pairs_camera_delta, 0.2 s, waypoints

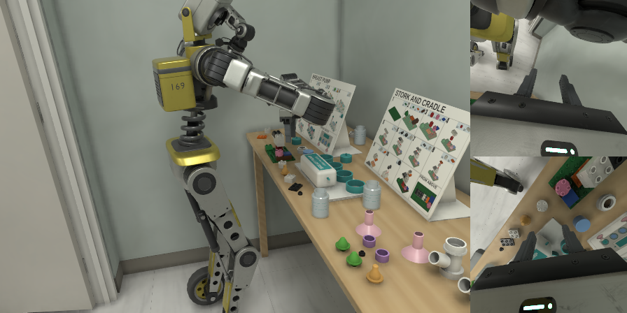R 214 -76 1336, 9 93 36, 42 -36 83, 52. L -68 -341 1462, -52 71 49, -25 -67 70, 46. Base. Camera 552, -9 -93 -36

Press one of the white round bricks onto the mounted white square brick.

R: position x=-17 y=+41 z=+19 rotation rx=+0.7 ry=+7.4 rz=+2.9 | base forward=+0 left=+0 turn_left=+0.0
